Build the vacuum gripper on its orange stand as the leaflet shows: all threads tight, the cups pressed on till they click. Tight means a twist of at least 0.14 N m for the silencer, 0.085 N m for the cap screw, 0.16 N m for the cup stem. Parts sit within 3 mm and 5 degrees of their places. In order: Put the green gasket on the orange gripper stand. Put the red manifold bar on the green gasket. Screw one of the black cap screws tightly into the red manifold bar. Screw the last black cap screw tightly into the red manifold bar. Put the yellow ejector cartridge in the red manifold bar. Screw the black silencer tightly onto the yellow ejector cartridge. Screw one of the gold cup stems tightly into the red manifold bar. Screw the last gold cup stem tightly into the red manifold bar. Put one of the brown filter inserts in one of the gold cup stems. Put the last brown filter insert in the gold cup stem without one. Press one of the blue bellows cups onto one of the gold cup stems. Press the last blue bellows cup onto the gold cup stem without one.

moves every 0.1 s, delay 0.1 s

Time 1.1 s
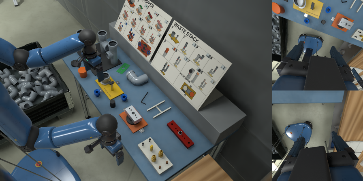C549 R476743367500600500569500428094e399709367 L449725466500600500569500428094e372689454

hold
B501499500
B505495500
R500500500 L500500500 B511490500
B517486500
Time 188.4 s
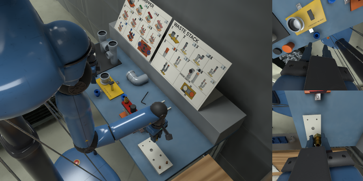C549 R522769406500600499560500580026e452715368 L441761490500600500498500400039e376715444

R478497538501452500500
R477500538501452501500
R477501538501452501500
R480500534501452500500
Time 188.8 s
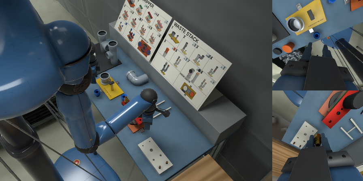C549 R512769422500600500492500600026e454715368 L441761490500600500498500400039e376715444

R483501529501455500500
R488504520500465501500
R493506512500476501500
R497504506501488500500
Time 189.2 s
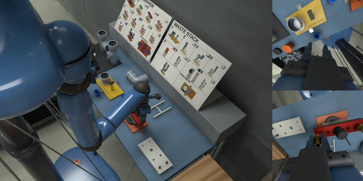C549 R507770431500600500444500583026e456715370 L441761490500600500498500400039e376715444

hold
R500500500
hold
hold
R500502500
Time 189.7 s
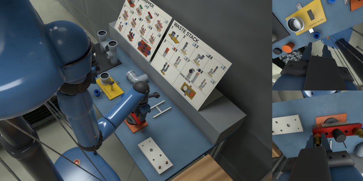C549 R506771432500600500439500579026e456715370 L441761490500600500498500400039e376715444

R500504500
R499505500
R499505500
hold
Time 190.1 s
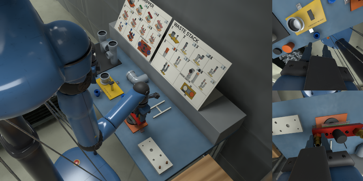C549 R506773432500600500439500579026e456715370 L441761490500600500498500400039e376715444

R500501500
hold
hold
R500501500500525500500
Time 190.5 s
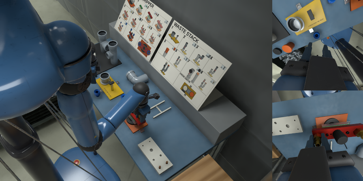C549 R506773432500600500439500579026e456715370 L441761490500600500498500400039e376715444

R500501501500550500500
R500501501500558500500
R500501501500559500500
R500501501500559500500
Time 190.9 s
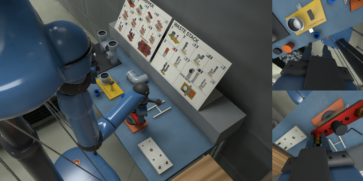C549 R506773432500600500493500600026e456715370 L441761490500600500498500400039e376715444

R500501501500560500500
R500501501500560500500
R500501501500559500500
R501501501500559500500
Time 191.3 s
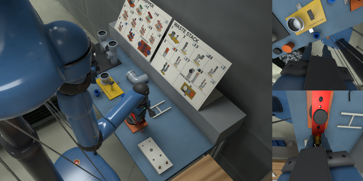C549 R506773432500600500574500567026e456715370 L441761490500600500498500400039e376715444

R501501501500560500500
R501501501500560500500
R501501501500559500500
R501501501500559500500
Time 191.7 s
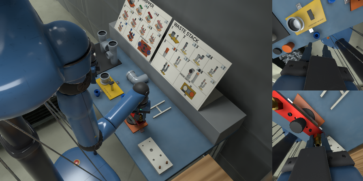C549 R506773432500600500596500474026e456715370 L441761490500600500498500400039e376715444

R501501501500560500500
R501501501500560500500
R501501501500559500500
R501501500500559500500
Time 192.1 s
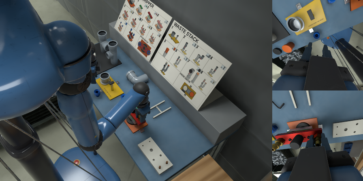C549 R506773432500600500550500413026e456715370 L441761490500600500498500400039e376715444

R501501500500560500500
R501501500500560500500
R501501500500560500500
R501501500500559500500
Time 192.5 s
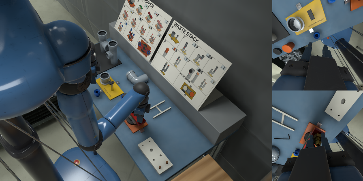C549 R506773432500600500453500412026e456715370 L441761490500600500498500400039e376715444

R501501500500559500500
R500500500500560500500
R500500500499560500500
R500500500499559500500
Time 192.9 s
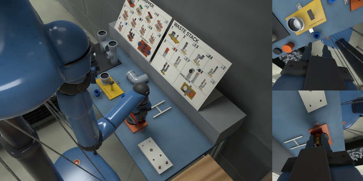C549 R506773432500600500404500471026e456715370 L441761490500600500498500400039e376715444

R500500500500555500500
R500500500500534500500
R500500500500512500500
hold
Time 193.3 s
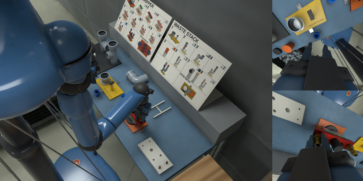C549 R506773432500600500410500543026e456715370 L441761490500600500498500400039e376715444

hold
R500501500500499500515
R500501500500499500508
R500501500500500500500
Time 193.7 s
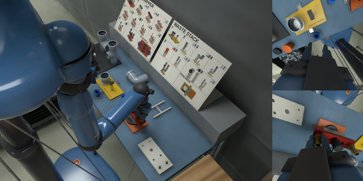C549 R506773432500600500410500544026e456715370 L441761490500600500498500400039e376715444

hold
hold
R500500500
R500499500500496500500
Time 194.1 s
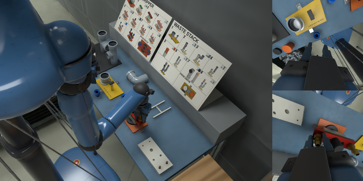C549 R506774432500600500410500545034e456715370 L441761490500600500498500400039e376715444

R500499500500475500500
R500500500500453500500
R500500500500443500500
R500500500500441500500
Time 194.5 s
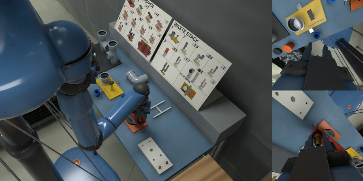C549 R506774432500600500400500498034e456715370 L441761490500600500498500400039e376715444

R500499500500441500500
R500500500500441500500
R500500500500442500500
R500500500500442500500
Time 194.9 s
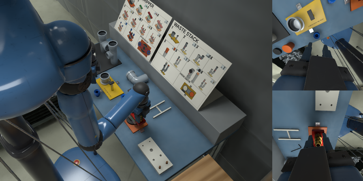C549 R507774432500600500439500421034e456715370 L441761490500600500498500400039e376715444

R500499500500441500500
R500499500500441501500
R500500500500441501500
R500500500500441500500
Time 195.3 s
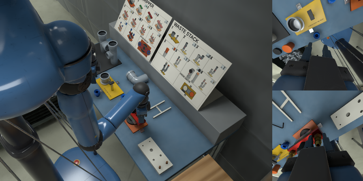C549 R507773432500600500524500403034e456715370 L441761490500600500498500400039e376715444

R500500500500441500500
R500500500500441500500
R500500500500441500500
R500500500500441500500
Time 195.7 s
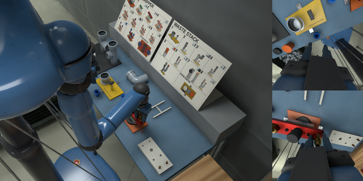C549 R507774432500600500591500459034e456715370 L441761490500600500498500400039e376715444

R500499500500442500500
R500499500500442500500
R500500500500441500500
R499500500500441500500
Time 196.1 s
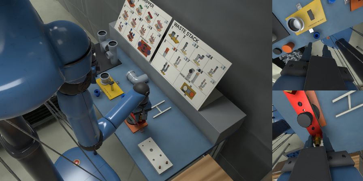C549 R507773432500600500589500545034e456715370 L441761490500600500498500400039e376715444

R500500500500441500500
R500500499500442500500
R500499500500442500500
R500499500500441500473
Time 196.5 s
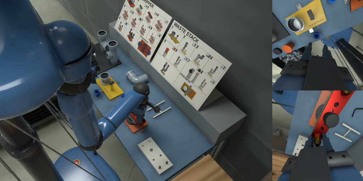C549 R507773432500600500521500598034e456715370 L441761490500600500498500400039e376715444

R500500500501441500500
R500500500501445500466
R500500500500466500500
hold
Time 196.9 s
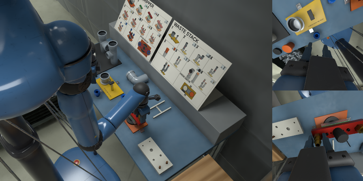C549 R507773432500600500442500582027e456715370 L441761490500600500498500400039e376715444

R500500500500498500500
R500500500500504500500
R500500500500525500500
R500500500500547500500
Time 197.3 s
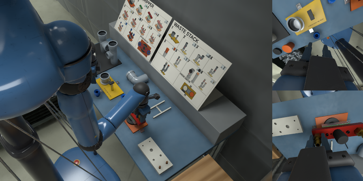C549 R507773432500600500445500584026e456715370 L441761490500600500498500400039e376715444

R500500500500557500500
R500500500500559500500
R500500501500559500500
R500500501500559500500
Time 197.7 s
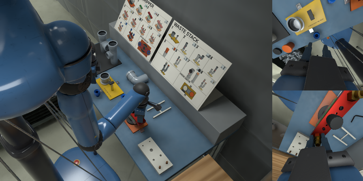C549 R507773432500600500527500596026e456715370 L441761490500600500498500400039e376715444

R500500501500559500500
R500500501500558500500
R500500501500558500500
R500500501500559500500
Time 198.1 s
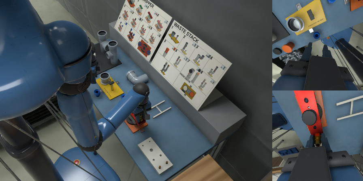C549 R506774432500600500596500529026e456715370 L441761490500600500498500400039e376715444

R500500501500559500500
R500500501500559500500
R501500501500559500500
R501500501500559500500
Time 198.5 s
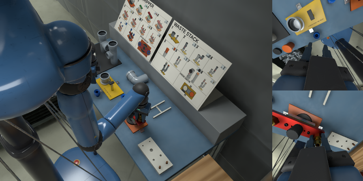C549 R506774432500600500582500443026e456715370 L441761490500600500498500400039e376715444

R501500501500559500500
R501500501500558500500
R501500501500559500500
R501500501500559500500
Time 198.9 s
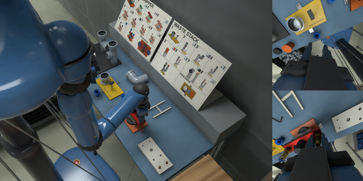C549 R506774432500600500507500400026e456715370 L441761490500600500498500400039e376715444

R501500501500559500500
R501500500500559500500
R501500500500559500500
R501500500500559500500
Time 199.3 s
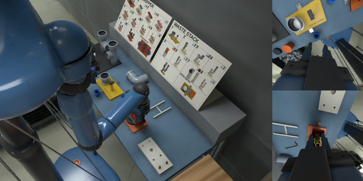C549 R506774432500600500426500433026e456715370 L441761490500600500498500400039e376715444

R501500500500559500500
R501500500499559500500
R501500500499558500500
R501500500500554500515
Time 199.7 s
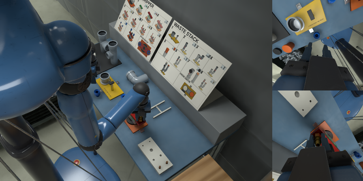C549 R506774432500600500400500505026e456715370 L441761490500600500498500400039e376715444

R500500500500534500508
R500500500500512500500
hold
hold
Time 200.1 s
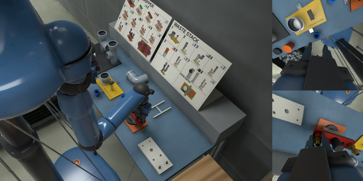C549 R507774432500600500411500545034e456715370 L441761490500600500498500400039e376715444

hold
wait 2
R500499500500475500500
R500499500500450500500
R500500500500442500500
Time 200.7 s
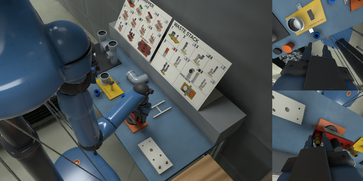C549 R507774432500600500405500530034e456715370 L441761490500600500498500400039e376715444

R500500500500442500500
R500500500500441500500
R500500499500441500500
R500500499500441500500
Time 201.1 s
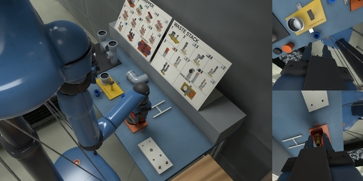C549 R507774432500600500416500445034e456715370 L441761490500600500498500400039e376715444

R500499500500441500500
R500499500500441500500
R500500500500442500500
R500500500500442500500
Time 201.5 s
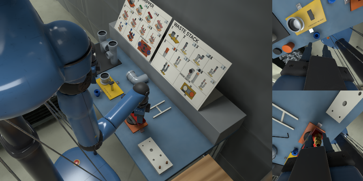C549 R507774432500600500491500400034e456715370 L441761490500600500498500400039e376715444

R500500500500441500500
R500500500500441500500
R500500500500441500500
R500500500500441500500
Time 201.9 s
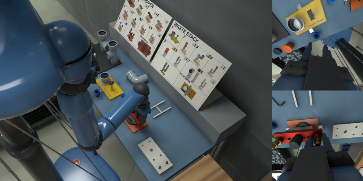C549 R507774432500600500579500439034e456715370 L441761490500600500498500400039e376715444

R500499500500441500500
R500499500500442500500
R500500500500442500500
R500500500500441500500
